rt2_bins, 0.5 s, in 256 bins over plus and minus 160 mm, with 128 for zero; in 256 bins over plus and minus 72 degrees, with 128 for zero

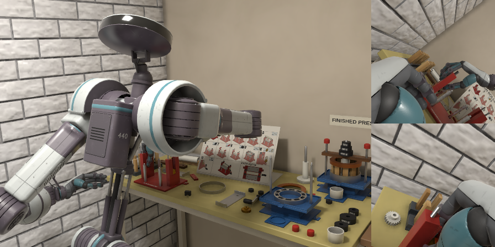R 472 432 101, 2 20 -98, 28 94 20, 24, tips 30 36 155, 31 71 156, 6 89 154. L 166 426 82, 67 -74 -4, -74 -67 -3, 60, tips 21 -18 153, 30 -98 155, 6 -98 155. Base. Camera -755 -946 675, 73 65 -20, 66 -75 -5

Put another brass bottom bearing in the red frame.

0 128 128 123 128 128 128 248 117 142 122 128 129 129 128 128 128 128 128 128 128 128 128 127 128 128 128 128 128 128 128 128 128 128 128 128
